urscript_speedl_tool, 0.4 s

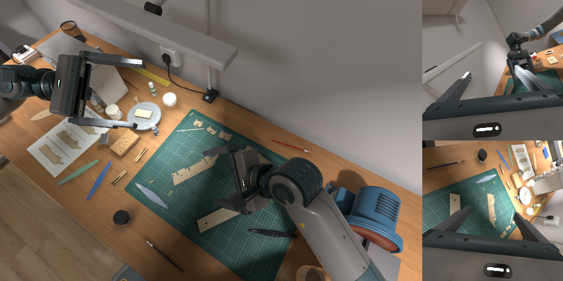R -3 550 170, -55 79 29, -21 -46 86, 128. L -177 349 298, 99 7 -10, -12 38 -92, 128. Base. Camera 763, -2 89 46, 100 2 0

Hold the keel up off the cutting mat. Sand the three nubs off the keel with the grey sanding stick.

speedl(in_tool([-0.031, 0.001, 0.020, 0.33, -0.27, -0.27]), a=5) # right
rq_move(0) # right
speedl(in_tool([0.000, 0.000, 0.000, 0.00, 0.00, 0.00]), a=5) # left
rq_move(0) # left
set_base([0.000, 0.000, 0.000])
